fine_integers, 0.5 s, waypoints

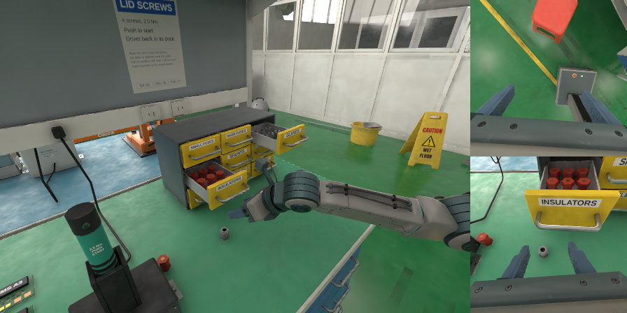R 637 -462 130, 64 -45 -62, -57 -82 0, 62. L 450 378 460, 0 0 -100, 0 -100 0, 110. Camera 601 12 531, 9 -89 -45, -100 -9 -2
63655,-46163,12997,24926,-7845,12059,6208,44998,37839,45991,31402,-34,-17,11000

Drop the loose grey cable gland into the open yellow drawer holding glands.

64138,-44366,7749,25679,-8100,10966,6208,45000,37848,45984,31400,-23,-6,11000
